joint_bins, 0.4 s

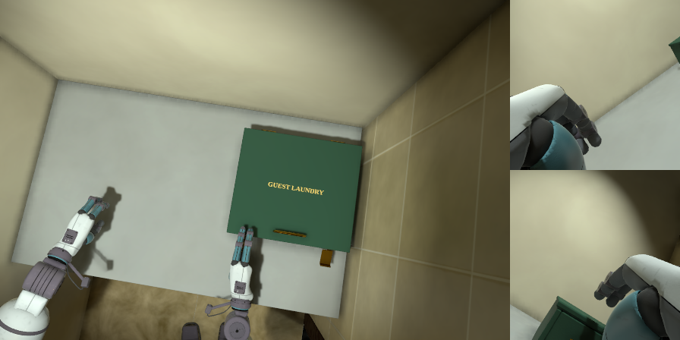R joints -11 13 -12 113 -79 -26 87, 571 -223 119, 81 -14 -58, 57 -11 82, 110, tips 21 -6 154, 30 124 155, 6 124 155. L joints 17 43 -25 108 25 -36 20, 676 239 143, 40 -14 -91, -86 29 -43, 46, tips 21 -25 153, 30 -90 154, 6 -91 155. Torso joints 568. Base. Camera 629 -265 1330, 15 0 -99, -2 -100 0

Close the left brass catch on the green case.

129 128 127 122 118 128 139 197 128 127 128 128 128 128 128 128 128 128 128 128 128 128 128 128 97 128 128 128 128 128 128 128 128 128 128 128 128 128
